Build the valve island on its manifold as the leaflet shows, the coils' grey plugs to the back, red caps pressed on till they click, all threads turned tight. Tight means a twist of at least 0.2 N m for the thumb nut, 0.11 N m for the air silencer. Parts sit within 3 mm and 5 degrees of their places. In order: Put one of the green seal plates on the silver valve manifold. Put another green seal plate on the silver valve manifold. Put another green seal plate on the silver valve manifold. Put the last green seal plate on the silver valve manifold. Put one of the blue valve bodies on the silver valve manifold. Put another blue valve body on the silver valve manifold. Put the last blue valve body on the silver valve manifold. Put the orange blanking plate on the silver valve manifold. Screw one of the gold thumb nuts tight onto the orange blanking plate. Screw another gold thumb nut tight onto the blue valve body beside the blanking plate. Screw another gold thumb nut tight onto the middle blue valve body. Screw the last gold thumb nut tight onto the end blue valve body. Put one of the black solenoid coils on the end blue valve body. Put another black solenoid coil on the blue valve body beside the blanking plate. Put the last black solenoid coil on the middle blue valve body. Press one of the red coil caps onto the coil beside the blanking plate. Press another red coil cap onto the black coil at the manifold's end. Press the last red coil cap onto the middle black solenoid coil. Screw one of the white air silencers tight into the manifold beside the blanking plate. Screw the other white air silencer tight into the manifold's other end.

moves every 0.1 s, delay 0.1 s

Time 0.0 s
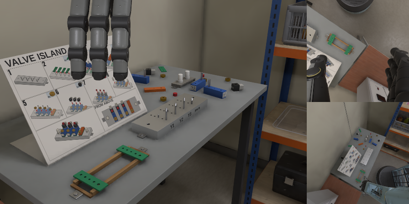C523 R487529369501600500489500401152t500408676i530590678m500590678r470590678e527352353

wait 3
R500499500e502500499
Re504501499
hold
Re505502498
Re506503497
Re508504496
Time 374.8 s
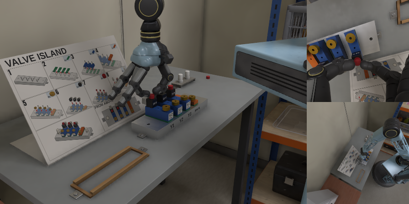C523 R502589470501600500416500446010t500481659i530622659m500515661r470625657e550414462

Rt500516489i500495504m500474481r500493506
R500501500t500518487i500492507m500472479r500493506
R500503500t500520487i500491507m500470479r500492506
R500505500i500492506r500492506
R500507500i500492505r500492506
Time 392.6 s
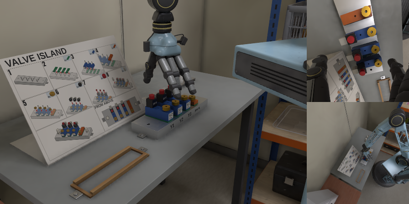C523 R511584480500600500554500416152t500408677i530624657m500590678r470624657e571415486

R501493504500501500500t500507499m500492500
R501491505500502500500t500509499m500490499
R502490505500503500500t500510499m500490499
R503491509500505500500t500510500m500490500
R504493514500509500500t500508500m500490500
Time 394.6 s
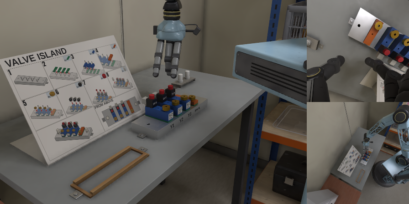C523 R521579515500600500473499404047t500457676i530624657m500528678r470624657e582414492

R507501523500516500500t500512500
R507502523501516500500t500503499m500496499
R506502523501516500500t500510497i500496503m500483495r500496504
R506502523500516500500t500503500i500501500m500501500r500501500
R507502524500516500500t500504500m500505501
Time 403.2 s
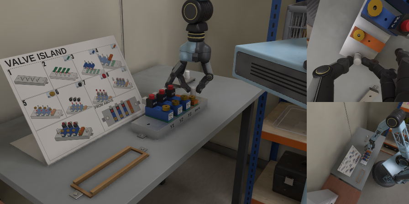C523 R542597509500600499405500530017t500478676i530599675m500518678r470598675e567417485

R504500494500519499500
R508501492
R510501501t500501500
R509501514500500500500t500502500m500494499
R502501518m500491498
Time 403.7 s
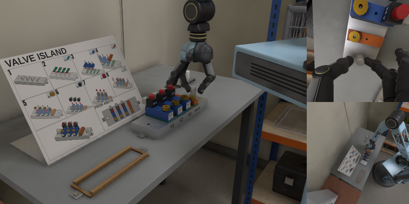C523 R544597510500600499411500546023t500478676i530599675m500524679r470599675e566417485

R491500512m500491498
R483500497i500509494m500498499r500510494
R483500485i500515491m500502500r500515491
R489500478i500515490r500515491
R496501477i500510493r500511493
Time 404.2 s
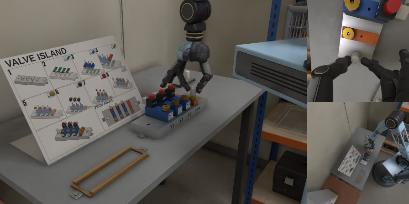C523 R540597508500600499411501546022t500473677i530614666m500518678r470612667e563417483

R508501489t500508498i500504496
R518500502t500504499r500504497
R517499515t500501499r500505496
R511500522
R502501521t500499500m500492498r500504496
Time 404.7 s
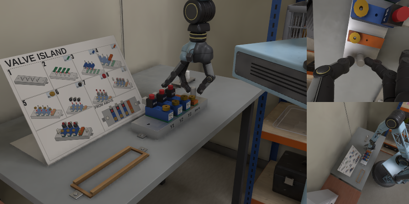C523 R544597509500600499411500546022t500479675i530612667m500524679r470620661e567416485

R491501512m500492498
R482500497i500513489m500498499r500504497
R483500485r500503497
R490499478m500501501r500503497
R496500477t500506499i500505496r500505496
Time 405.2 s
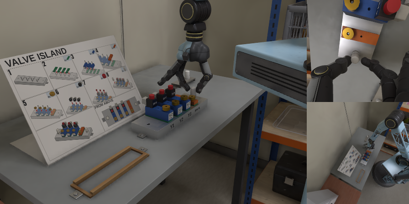C523 R540597508500600499411501546022t500473677i530621661m500518678r470618663e563417483

R507500488t500508498i500505496r500503498
R517500502t500504499
R517500515t500501500i500502498r500504496
R511501522m500498499r500504496
R502501521i500502498m500493498
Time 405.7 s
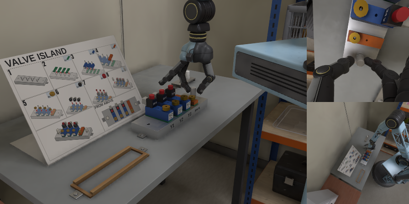C523 R544597509500600499411500545022t500479676i530623659m500524680r470622659e567417485

R491501513m500493497
R483500497m500498499
R483500485
R490499478m500501501
R496500477t500506498
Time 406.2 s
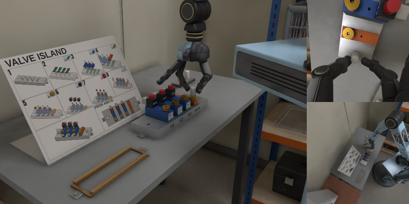C523 R540597508500600499411501546022t500473678i530622659m500519678r470624657e563417483

R507500488t500508498
R517500502t500504499
R517500515t500501500
R511501522
R502501521t500499500m500493498
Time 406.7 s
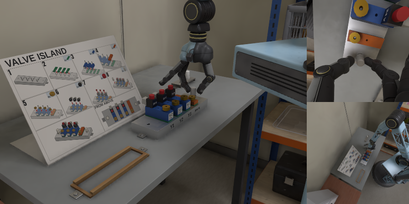C523 R544597509500600499411500545021t500479676i530622659m500524680r470624657e567417485

R491500512m500493498
R483500497i500503497m500498499
R483500485
R489500478
R496500477t500506499
